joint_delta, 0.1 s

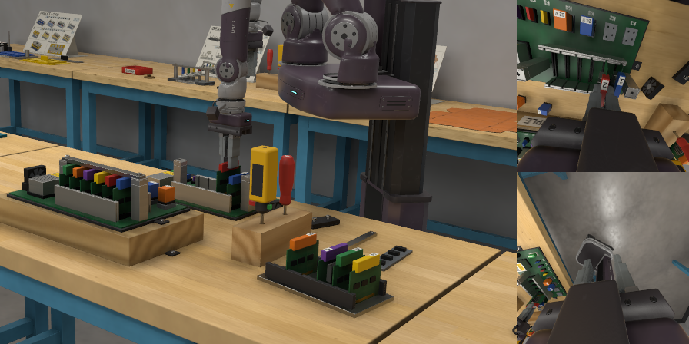R joints 72 -3 42 106 0 35 -23, 156 -477 1128, 0 0 -100, -75 -66 0, 40. L joints -32 26 41 111 2 3 -108, 294 39 977, 0 0 -100, -66 75 0, 11. Torso joints 873. Base. Camera 624 1849 1415, -21 -95 -24, -98 21 4

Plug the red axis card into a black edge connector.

L502496553454551495447489 B500500500
